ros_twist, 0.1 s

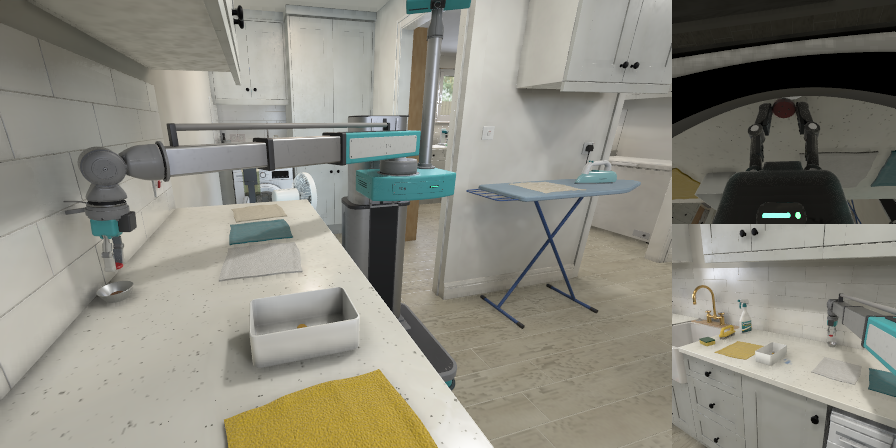R 467 -831 995, 0 -10 -100, -100 5 -1, 27. Camera 1131 -535 1260, -92 24 -31, 26 97 -1

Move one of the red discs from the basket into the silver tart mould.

twist: {linear: {x: -0.027, y: -0.035, z: -0.006}, angular: {x: -0.06, y: 0.03, z: 0.11}}
gripper: {position: 0.023}
